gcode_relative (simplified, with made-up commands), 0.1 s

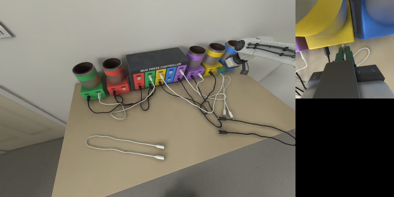R 917 -447 53, 34 1 -94, 1 -100 0, 11. Base. Head -14 54. Camera 512 177 497, 56 -15 -81, -25 -97 0

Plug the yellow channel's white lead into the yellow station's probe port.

G91 G1 X4.4 Y0.3 Z0.2 A0.0 B0.0 C0.0 S0.0
